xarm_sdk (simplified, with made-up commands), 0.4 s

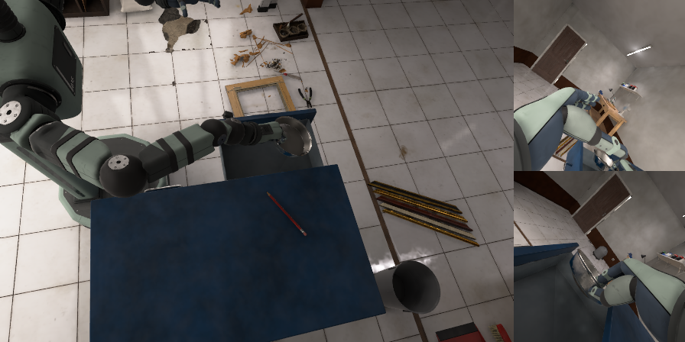R 687 -245 903, 31 5 -95, 93 17 32, 0, tips 14 35 103, 18 44 106, 7 45 105, -10 50 101. L 514 65 1137, 38 -92 11, -91 -40 -12, 81, tips 13 10 103, 18 -89 104, 3 -89 105, -11 -90 102. Camera 460 -681 1727, 17 37 -91, 98 -20 10
right.set_servo_cartesian([687.1, -245.2, 903.0, 161.5, 0.4, 99.9])
right.set_gripper_position(0)
right.move_thumb(14.0, 35.4, 103.4)
right.move_index(18.2, 44.3, 105.9)
right.move_middle(7.0, 44.6, 104.8)
right.move_ring(-10.0, 49.6, 101.0)
left.set_servo_cartesian([513.8, 64.8, 1136.8, -49.1, -80.6, 162.2])
left.set_gripper_position(850)
left.move_thumb(12.6, 10.3, 103.3)
left.move_index(17.8, -89.0, 104.3)
left.move_middle(3.3, -89.5, 105.3)
left.move_ring(-10.6, -90.1, 102.1)

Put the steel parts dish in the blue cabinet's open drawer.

right.set_servo_cartesian([689.9, -242.5, 821.1, 164.3, 0.5, 100.5])
right.move_thumb(18.9, 66.6, 84.3)
right.move_index(15.0, 21.1, 93.8)
right.move_middle(4.1, 32.6, 97.8)
right.move_ring(-9.7, 48.5, 100.3)
left.set_servo_cartesian([513.3, 64.1, 1137.0, -48.7, -80.5, 161.8])
